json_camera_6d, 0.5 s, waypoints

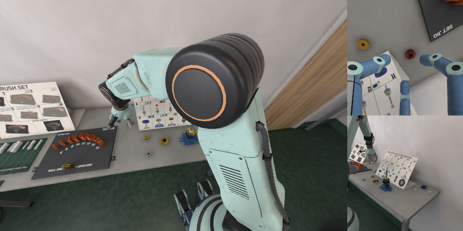R -249 26 610, -20 47 86, -63 -73 25, 55, tips 0 -35 147, 30 18 146, -31 18 146. Base. Camera 634, 0 -64 -77
{"arm": {"position": [-0.249, 0.026, 0.610], "rotation": [-0.747, 0.494, -0.444, -0.632, -0.734, 0.247], "gripper": 0.055, "thumb": [0.000, -0.035, 0.147], "index": [0.030, 0.018, 0.146], "middle": [-0.031, 0.018, 0.146]}, "base": [0.000, 0.000, 0.000]}

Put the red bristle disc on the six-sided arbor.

{"arm": {"position": [-0.283, 0.009, 0.710], "rotation": [-0.681, 0.564, -0.467, -0.732, -0.536, 0.421], "gripper": 0.055, "thumb": [0.000, -0.035, 0.147], "index": [0.031, 0.018, 0.147], "middle": [-0.031, 0.018, 0.147]}, "base": [0.000, 0.000, 0.000]}
